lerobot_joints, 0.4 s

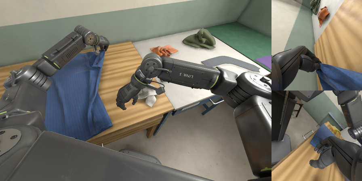R joints 80 14 -85 106 -74 67 135, 322 101 232, 0 1 -100, -67 75 1, 30, tips 13 18 104, 18 60 105, 3 61 105, -11 61 103, -23 62 92. L joints 61 52 -53 77 57 -52 -21, 674 373 230, 30 35 -89, -83 56 -6, 0, tips 12 -35 105, 18 -44 106, 3 -39 106, -11 -38 102, -23 -40 92. Torso joints 661. Base. Head 14 54. Camera 125 20 639, 56 14 -82, 25 -97 0
{"right_j1.pos": 79.6, "right_j2.pos": 14.1, "right_j3.pos": -84.8, "right_j4.pos": 106.3, "right_j5.pos": -74.1, "right_j6.pos": 67.1, "right_j7.pos": 135.4, "right_grip.pos": 38, "right_thumb_x.pos": 13.0, "right_thumb_y.pos": 17.6, "right_thumb_z.pos": 104.3, "right_index_x.pos": 17.8, "right_index_y.pos": 60.1, "right_index_z.pos": 105.1, "right_middle_x.pos": 3.0, "right_middle_y.pos": 61.0, "right_middle_z.pos": 105.3, "right_ring_x.pos": -10.7, "right_ring_y.pos": 61.3, "right_ring_z.pos": 102.5, "right_little_x.pos": -23.3, "right_little_y.pos": 62.4, "right_little_z.pos": 91.7, "left_j1.pos": 61.3, "left_j2.pos": 52.1, "left_j3.pos": -53.4, "left_j4.pos": 77.3, "left_j5.pos": 57.4, "left_j6.pos": -52.2, "left_j7.pos": -20.7, "left_grip.pos": 0, "left_thumb_x.pos": 11.7, "left_thumb_y.pos": -34.6, "left_thumb_z.pos": 104.8, "left_index_x.pos": 17.9, "left_index_y.pos": -44.1, "left_index_z.pos": 106.1, "left_middle_x.pos": 2.6, "left_middle_y.pos": -38.6, "left_middle_z.pos": 105.8, "left_ring_x.pos": -10.7, "left_ring_y.pos": -38.1, "left_ring_z.pos": 102.0, "left_little_x.pos": -22.9, "left_little_y.pos": -40.1, "left_little_z.pos": 92.0, "t1.pos": 660.6, "forward.pos": 0.0, "left.pos": 0.0, "turn_left.pos": 0.0, "pan.pos": 14.4, "tilt.pos": 54.5}

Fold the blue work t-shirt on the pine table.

{"right_j1.pos": 79.6, "right_j2.pos": 14.9, "right_j3.pos": -84.7, "right_j4.pos": 106.2, "right_j5.pos": -73.6, "right_j6.pos": 67.6, "right_j7.pos": 134.6, "right_grip.pos": 38, "right_thumb_x.pos": 13.0, "right_thumb_y.pos": 17.7, "right_thumb_z.pos": 104.3, "right_index_x.pos": 17.8, "right_index_y.pos": 60.1, "right_index_z.pos": 105.1, "right_middle_x.pos": 3.7, "right_middle_y.pos": 62.0, "right_middle_z.pos": 105.1, "right_ring_x.pos": -10.7, "right_ring_y.pos": 61.4, "right_ring_z.pos": 102.5, "right_little_x.pos": -23.6, "right_little_y.pos": 62.0, "right_little_z.pos": 92.1, "left_j1.pos": 61.7, "left_j2.pos": 44.0, "left_j3.pos": -55.1, "left_j4.pos": 70.7, "left_j5.pos": 51.9, "left_j6.pos": -50.0, "left_j7.pos": -18.5, "left_grip.pos": 0, "left_thumb_x.pos": 17.1, "left_thumb_y.pos": -69.1, "left_thumb_z.pos": 84.6, "left_index_x.pos": 15.7, "left_index_y.pos": -22.7, "left_index_z.pos": 95.8, "left_middle_x.pos": 5.0, "left_middle_y.pos": -28.2, "left_middle_z.pos": 99.4, "left_ring_x.pos": -10.6, "left_ring_y.pos": -38.2, "left_ring_z.pos": 101.6, "left_little_x.pos": -22.7, "left_little_y.pos": -40.9, "left_little_z.pos": 92.0, "t1.pos": 660.6, "forward.pos": 0.1, "left.pos": 0.0, "turn_left.pos": 0.0, "pan.pos": 14.4, "tilt.pos": 54.5}
